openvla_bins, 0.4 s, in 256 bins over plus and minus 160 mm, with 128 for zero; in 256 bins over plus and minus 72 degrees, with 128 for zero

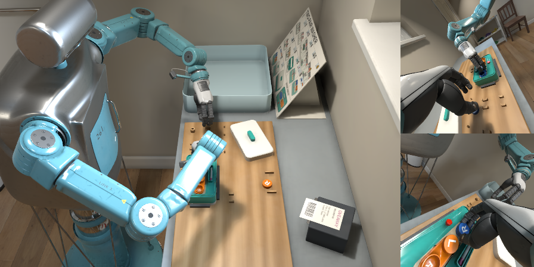R 2 110 1334, 5 73 68, -22 -66 72, 21, tips 10 29 123, 25 65 125, 7 67 124. L 12 -48 1431, 4 88 48, -37 -43 82, 33, tips 15 -23 125, 24 -71 125, 6 -71 125. Base. Camera 1067, -5 -73 -68

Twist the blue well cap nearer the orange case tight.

128 128 128 128 128 128 17 129 128 128 127 127 127 128 128 128 128 128 128 128 128 128 88 128 128 128 128 128 128 128 128 128 128 128 128
